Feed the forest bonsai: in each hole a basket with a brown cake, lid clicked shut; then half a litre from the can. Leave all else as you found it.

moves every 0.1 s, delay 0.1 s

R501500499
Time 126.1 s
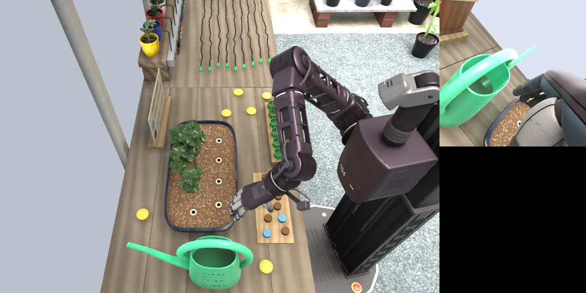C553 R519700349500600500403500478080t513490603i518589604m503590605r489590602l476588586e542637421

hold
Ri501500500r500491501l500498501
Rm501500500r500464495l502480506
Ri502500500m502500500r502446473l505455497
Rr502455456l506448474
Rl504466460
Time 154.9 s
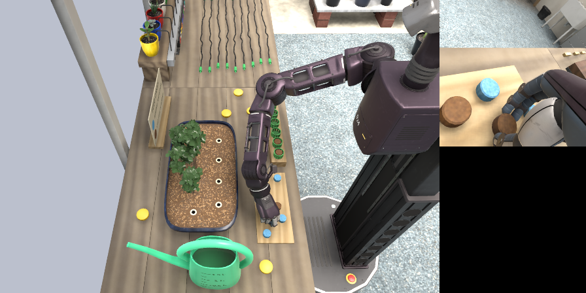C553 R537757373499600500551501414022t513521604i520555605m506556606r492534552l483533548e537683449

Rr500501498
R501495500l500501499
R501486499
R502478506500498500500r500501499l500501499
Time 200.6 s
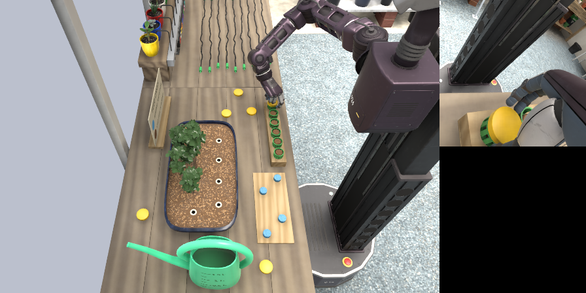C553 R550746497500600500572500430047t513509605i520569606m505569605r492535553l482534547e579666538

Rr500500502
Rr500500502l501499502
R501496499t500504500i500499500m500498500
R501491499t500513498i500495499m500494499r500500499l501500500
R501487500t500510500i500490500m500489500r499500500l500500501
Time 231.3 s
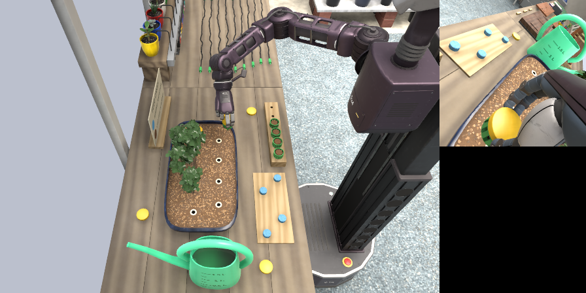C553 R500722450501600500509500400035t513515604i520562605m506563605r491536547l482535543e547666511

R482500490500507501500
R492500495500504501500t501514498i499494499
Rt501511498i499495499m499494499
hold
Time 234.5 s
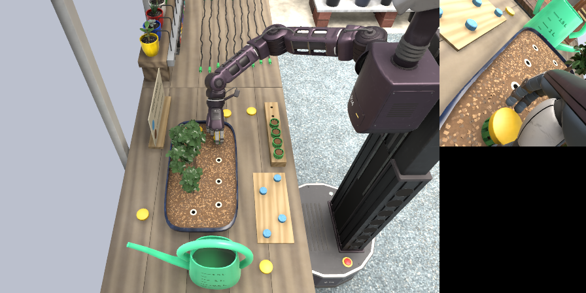C553 R495740447500600500502500400047t512509604i520569605m505569606r492533554l482532548e545676504

Rl500500501
R501494499t501499500i500501500m500501500r500501501l500500501
R501485499e499489504
R502477507500503500500e504484513
R505475522500508500500i500501500e512483525
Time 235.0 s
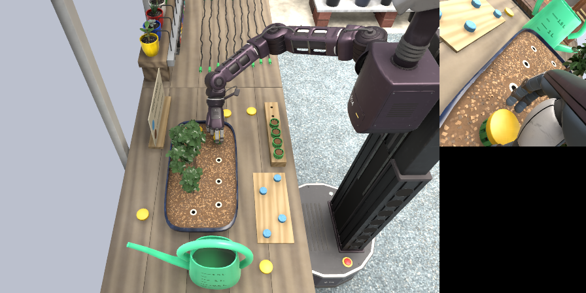C553 R495736447499600500501500400049t513508604i520569605m505570606r492534555l482532549e545672506

R509482538500512500500e522486535
R510492549500514500500e528491537
R510501553499515500500e529495534
R509508553499515500500e529501529
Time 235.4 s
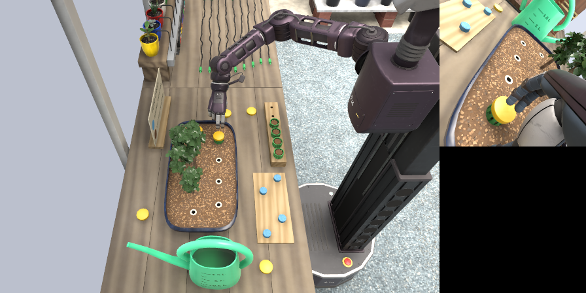C553 R498730464499600500484500401049t513508604i520570605m505570606r492534556l482532550e555668520

R509515551500516499500e530505525
R510523549501516499500e527507520
R509527542501515500500e523507515
R508528534500513500500e515508509
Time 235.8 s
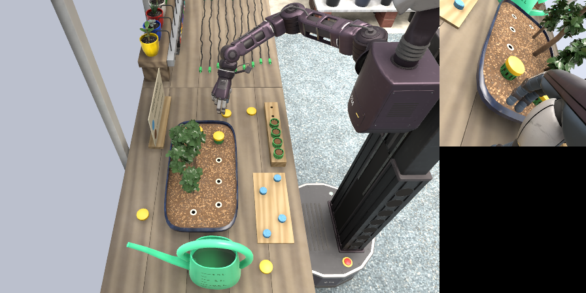C553 R501738484500600500463500407049t513508604i520570605m505570606r492534556l482532550e566671529

R506525524500510500500e511509505
R504520515501507500500
R502512507
R501505503
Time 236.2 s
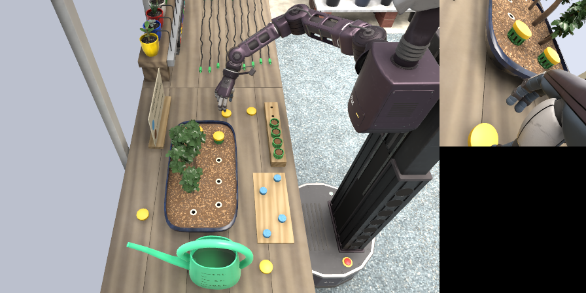C553 R502747494500600500452500413049t513508604i520570605m505570606r492534556l482532550e568674530

R501501500
hold
hold
R500508498
R500517497
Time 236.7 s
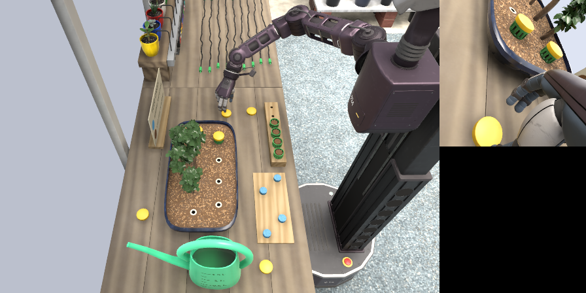C553 R503748494500600500451500413049t513508604i520570605m505570606r492534556l482532550e568674530

R500522497500501500500
R500521497
R500517498
R501512499500500501500
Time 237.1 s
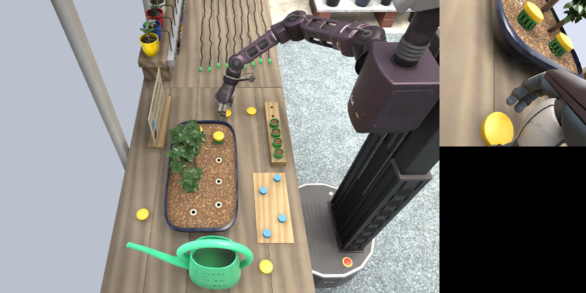C553 R502757493500600500451500413049t513508604i520570605m505570606r492534556l482532550e567680527

R501506499
hold
hold
Rt500506500i500495500m500495500
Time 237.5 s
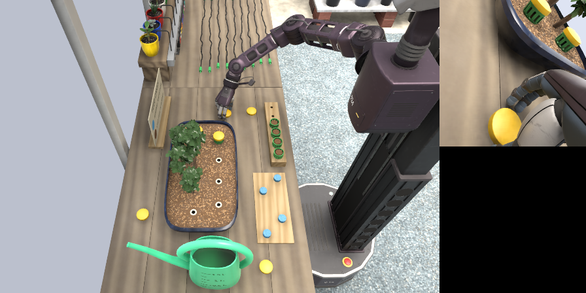C553 R502759493500600500451500413049t513508604i520570605m505570606r492534556l482532550e567681527

hold
Rm500495500
Rt500504500i500495500m500494500
Rt500504500i500495500m500494500
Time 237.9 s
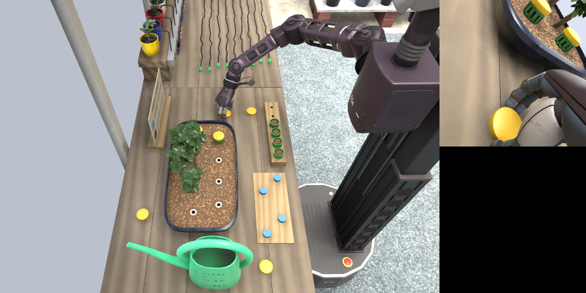C553 R502759493500600500451500413039t513513604i520565605m505565606r492534556l482532550e567681527

Rt500499500i500495500m500499500
hold
Rt500507499m500496498
Rt501515498i499495499m500492498r500500498l500501498
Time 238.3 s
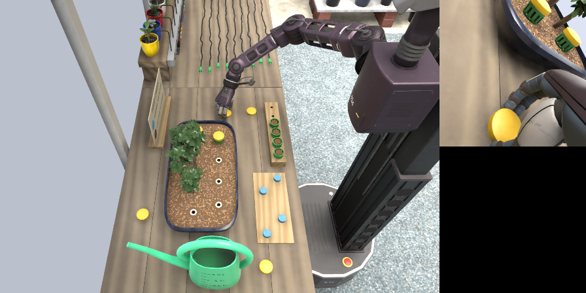C553 R502759493500600500451500413037t513512604i520561606m505563606r492534556l482532550e567681527

Ri499496499m500493498l501500498
Ri499494499r500500497
Rm500493498l501500498
Rt500513498r500500498
Rr500500498l500500498
